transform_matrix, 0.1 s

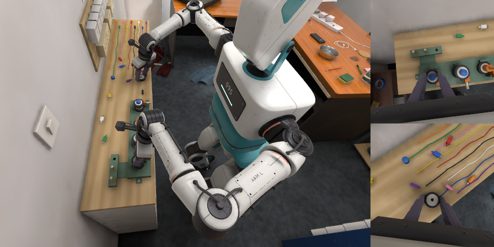R 407 -466 838, 15 -20 -97, -79 -61 0, 49. L 489 62 901, 26 -4 -97, -13 -99 0, 35. Base. Camera 460 404 1617, -23 -53 -82, -96 26 10
right matrix: 0.587 -0.795 0.153 0.407 -0.769 -0.607 -0.203 -0.466 0.254 0.002 -0.967 0.838; gripper: 0.049
left matrix: 0.956 -0.133 0.260 0.489 -0.128 -0.991 -0.036 0.062 0.262 0.001 -0.965 0.901; gripper: 0.035
base: 0.000 0.000 0.000

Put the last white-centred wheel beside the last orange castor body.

right matrix: 0.588 -0.794 0.155 0.408 -0.768 -0.608 -0.202 -0.457 0.254 -0.001 -0.967 0.870; gripper: 0.039
left matrix: 0.970 -0.089 0.228 0.495 -0.079 -0.995 -0.054 0.067 0.231 0.034 -0.972 0.924
